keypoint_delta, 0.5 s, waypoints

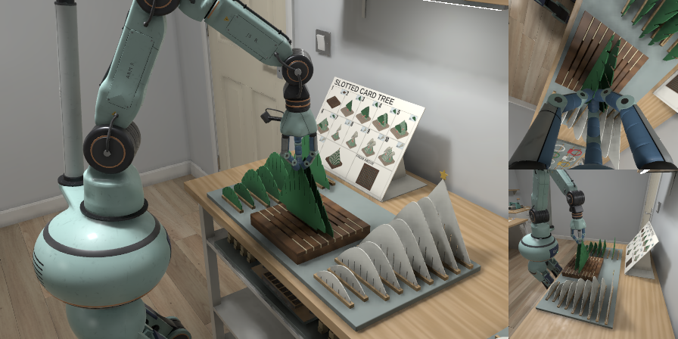R 85 577 1223, 1 100 1, 86 -1 51, 0, tips 0 -8 146, 5 4 146, -5 4 145. Base. Camera 797, -2 43 90, 100 5 0

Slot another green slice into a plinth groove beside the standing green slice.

R501513502482501488524499512t500522486i474484478m526485478 B500500500
